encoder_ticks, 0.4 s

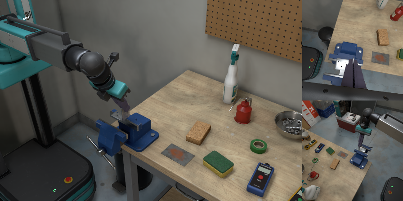R joints 8 100 209 28 -103 85, 756 24 196, -2 46 -89, 100 5 0, 2. Torso joints 671. Camera 1473 -664 944, -53 61 -59, 77 64 -2
2139,3182,209,2367,871,3015,2,671

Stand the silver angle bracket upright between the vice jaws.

2155,3181,205,2366,869,3009,0,671
